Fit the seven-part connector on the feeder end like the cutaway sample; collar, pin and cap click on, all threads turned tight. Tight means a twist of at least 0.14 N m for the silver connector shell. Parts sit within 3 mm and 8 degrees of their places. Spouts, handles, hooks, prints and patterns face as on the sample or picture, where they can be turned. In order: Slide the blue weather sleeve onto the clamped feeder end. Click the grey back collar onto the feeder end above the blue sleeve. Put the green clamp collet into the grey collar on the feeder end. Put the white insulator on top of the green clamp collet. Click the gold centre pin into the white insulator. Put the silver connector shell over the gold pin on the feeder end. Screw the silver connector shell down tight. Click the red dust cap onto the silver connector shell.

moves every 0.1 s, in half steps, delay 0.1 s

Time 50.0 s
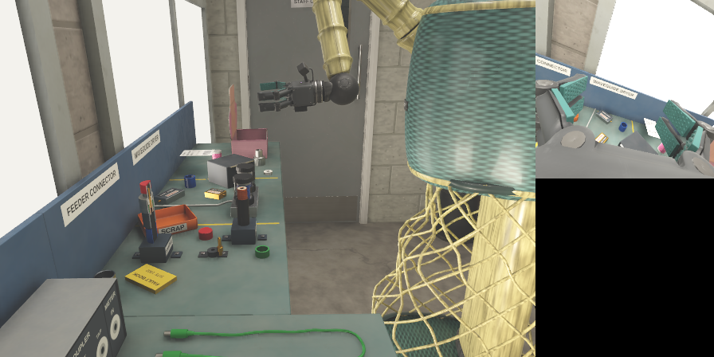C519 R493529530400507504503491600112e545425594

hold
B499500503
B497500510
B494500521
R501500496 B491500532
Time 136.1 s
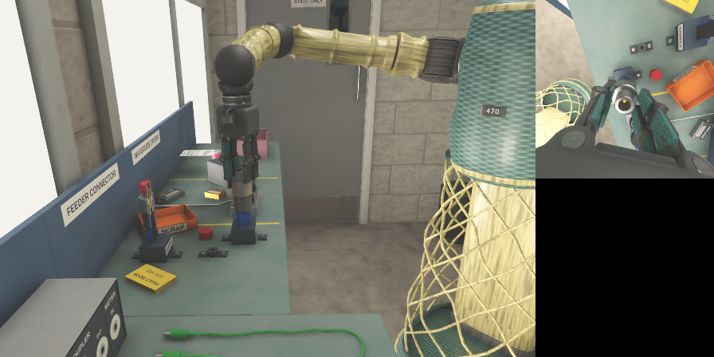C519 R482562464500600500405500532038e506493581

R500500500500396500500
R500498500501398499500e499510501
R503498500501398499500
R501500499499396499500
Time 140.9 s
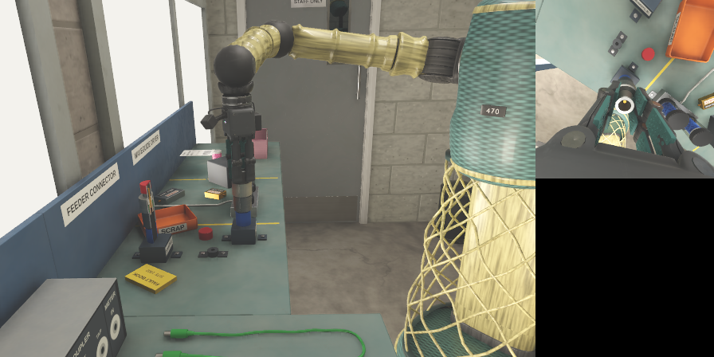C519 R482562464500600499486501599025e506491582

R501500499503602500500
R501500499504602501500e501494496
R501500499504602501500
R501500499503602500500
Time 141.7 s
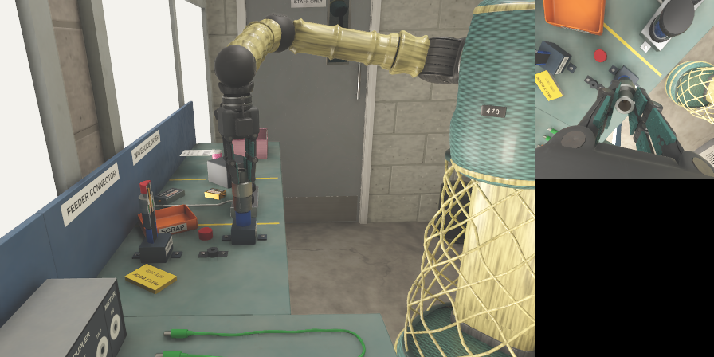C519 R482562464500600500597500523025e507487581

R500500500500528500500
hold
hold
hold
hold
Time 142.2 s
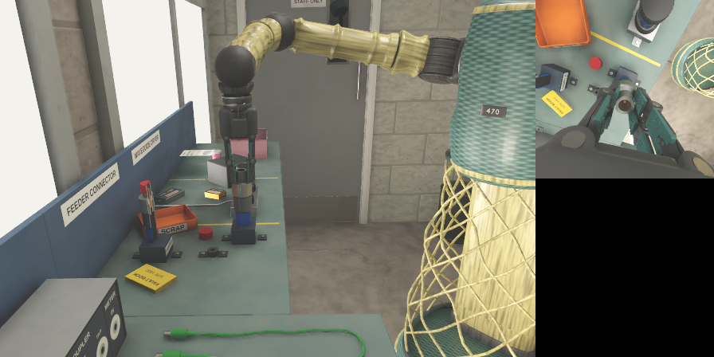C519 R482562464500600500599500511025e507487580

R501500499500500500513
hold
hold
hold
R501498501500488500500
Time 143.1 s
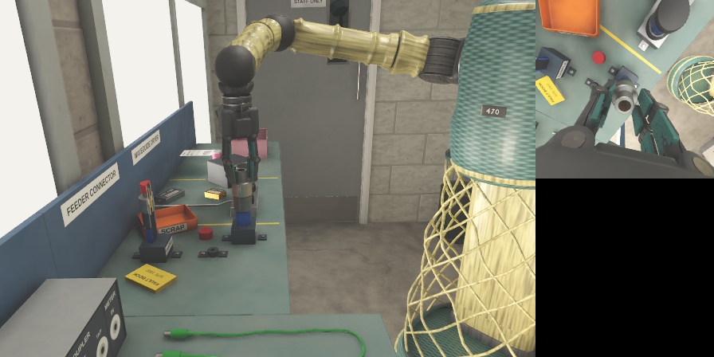C519 R482562464500600500589500545038e507488581

R501500499500398500500
R500498500500398500500
R503498500500398497500e499512501
R503498500500396497500
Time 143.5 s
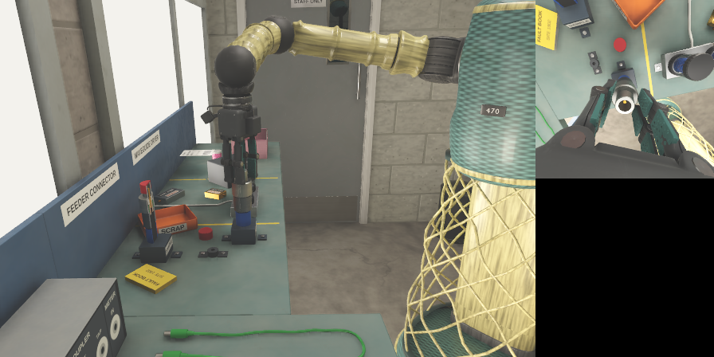C519 R482562464500600500532500595038e506490581

R500500500500398500500
R500500500500398500500e497514500
R503500500500398500500
R501500499499396499500
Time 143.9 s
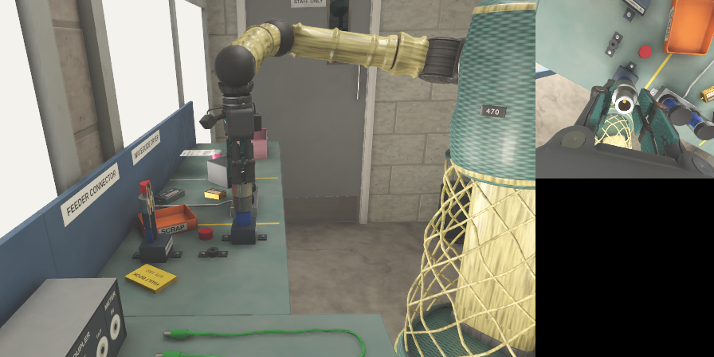C519 R482562464500600500457500590038e506492581

R500500500499396499500
R500500500499398499500
R501498499500398500500e499510499
R501498499500398500500
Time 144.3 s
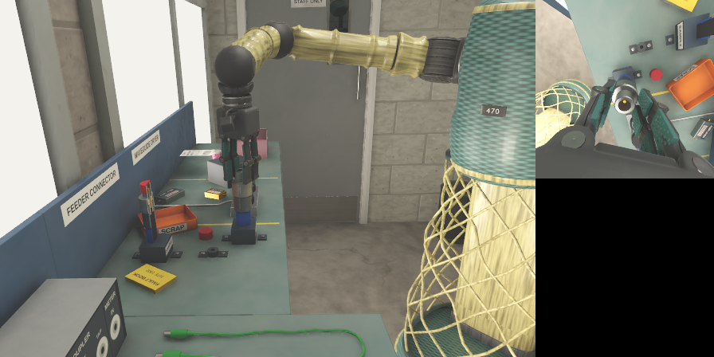C519 R482562464500600500406500533038e506494582

R501500499500398500500
R501500501500398500500
R501498501501398499500e499512501
R501498499501396499500
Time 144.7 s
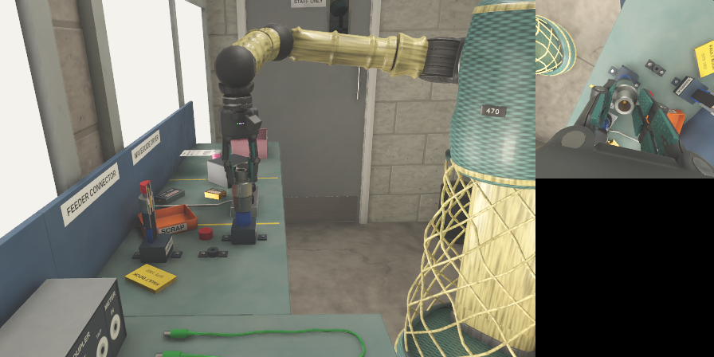C519 R482562465500600500409500457038e506495582

R501500499499398499500
R501500499499398499500
R503498500500398500500
R501498499500398500500e498510496
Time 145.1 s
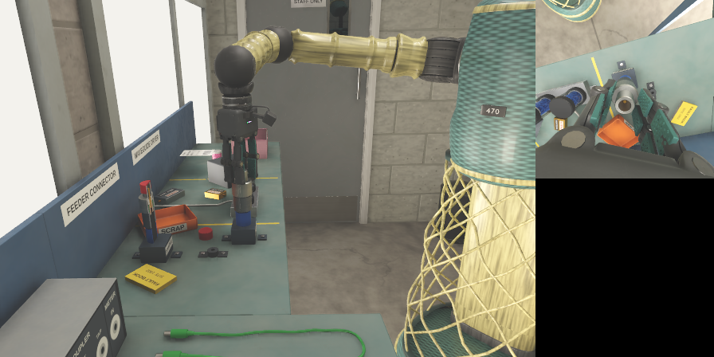C519 R482562464500600500466500406038e506496582

R501500499501398499500
R500500500501398499500
R500500500499398499500
R503498500499398499500
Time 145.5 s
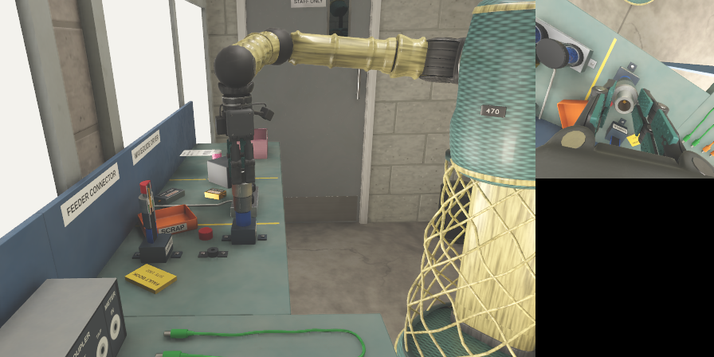C519 R482562464500600500541500409038e505497582

R503498500500400500500e499510499
R501500499500414500500
R500502500500436500500
R500498500500466500500
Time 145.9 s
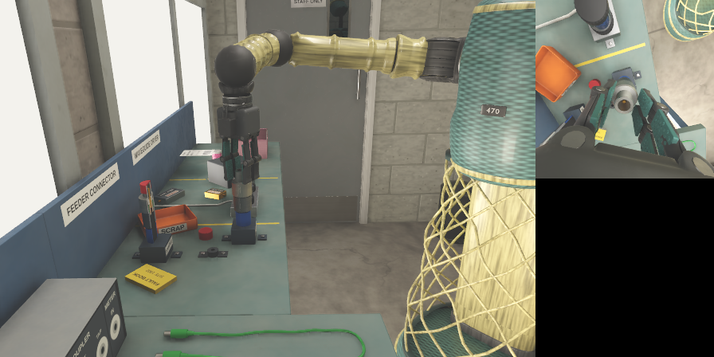C519 R482562464500600500590500456038e505499582

R501498499500488500500
hold
hold
hold
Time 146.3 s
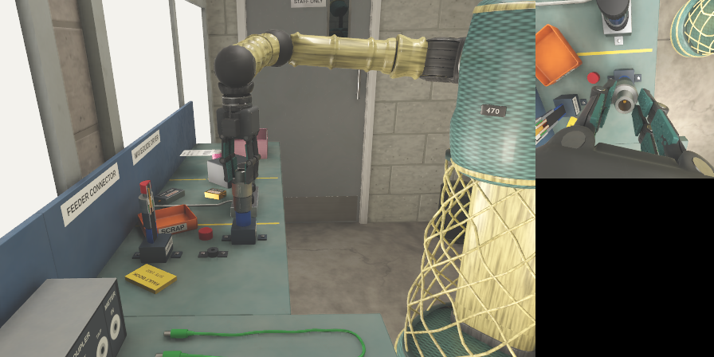C519 R482562464500600500594500465038e505499582

R503498500500502500462
hold
hold
hold
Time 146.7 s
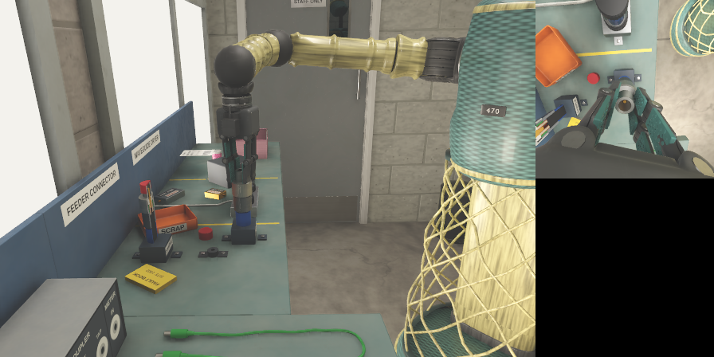C519 R482562464500600500593500464025e505499582

hold
R501500499500516500500
R501500499500542500500
R501500499500570500500
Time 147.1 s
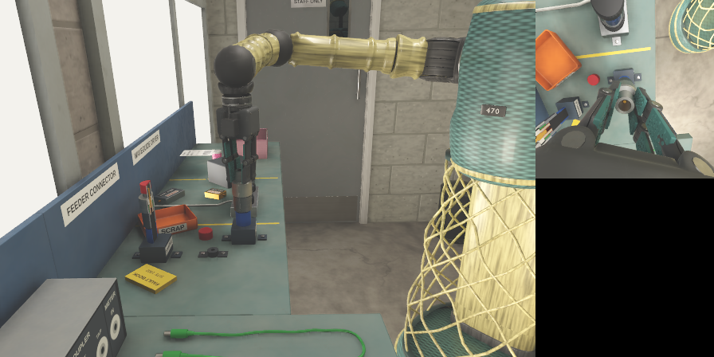C519 R482562464500600500584500445025e505498582

R501500499501590501500e500502500
R501500499500600503500
R501500499500602503500
R501500499501602501500
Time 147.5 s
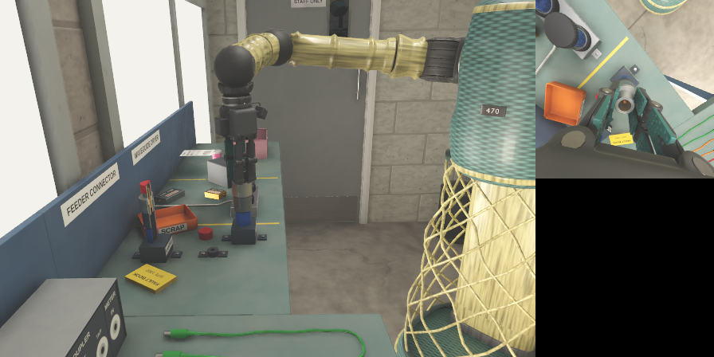C519 R482562464500600500523500403025e505498582

R501500499501602501500
R501500499501602501500e500500497
R501500499501602501500
R501500499501602501500
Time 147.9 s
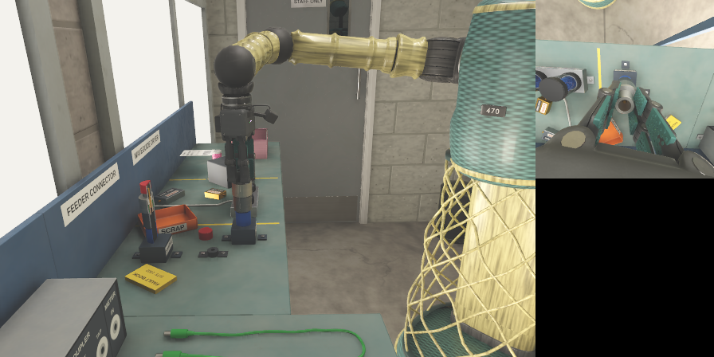C519 R482562464500600499457499410025e506497582

R501500499501602501500
R501500499503604500500
R501500499503604500500e501494499
R503500500501602501500
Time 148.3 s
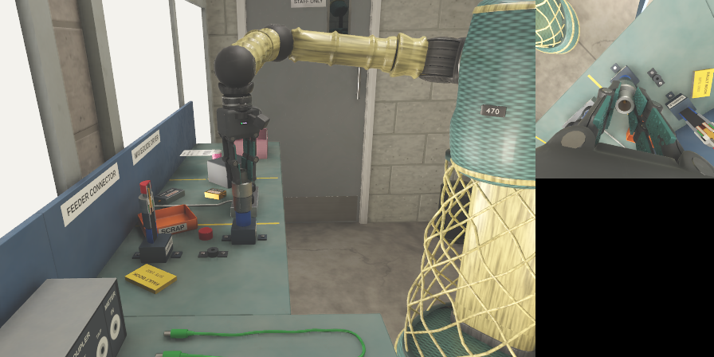C519 R482562464500600500403500475025e506495582

R503500500501602501500e500498497
R501500499501602501500
R501500499501604501500
R501500499501604501500
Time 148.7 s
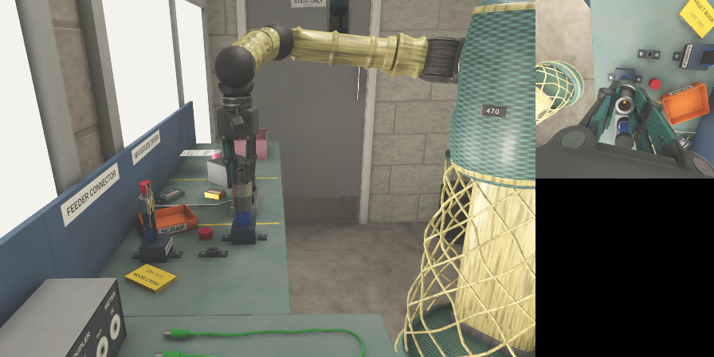C519 R482562464500600499409500542025e506493582

R501500499501604501500e500498497
R503500500501602501500
R503500500501602501500
R501500499503602500500
